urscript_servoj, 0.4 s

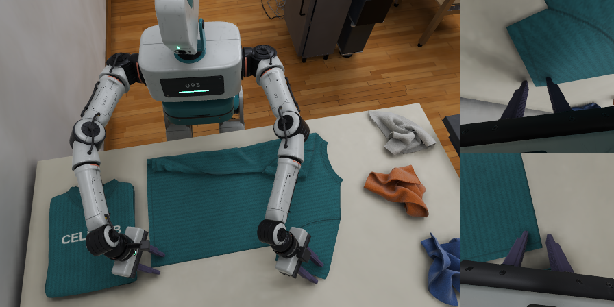R joints 103 13 -123 35 -40 74 -63, 663 -139 817, 9 33 -94, 97 -24 0, 42. L joints 100 12 -124 38 -100 76 -90, 719 349 819, 32 56 -77, -87 49 0, 42. Torso joints 197. Base. Camera 837 98 1871, -46 1 -89, 6 100 -2
servoj([1.7996, 0.2293, -2.1517, 0.6185, -0.6984, 1.2907, -1.0918]) # right
rq_move(172) # right
servoj([1.7418, 0.2141, -2.1574, 0.6709, -1.7415, 1.3228, -1.5633]) # left
rq_move(171) # left
set_torso([0.197])
set_base([0.000, 0.000, 0.0000])

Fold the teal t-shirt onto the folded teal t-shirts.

servoj([1.7952, 0.2290, -2.1539, 0.6300, -0.7026, 1.2782, -1.0846]) # right
rq_move(185) # right
servoj([1.7312, 0.2123, -2.1560, 0.6551, -1.7365, 1.3205, -1.5769]) # left
rq_move(184) # left
set_base([0.000, 0.000, 0.0001])
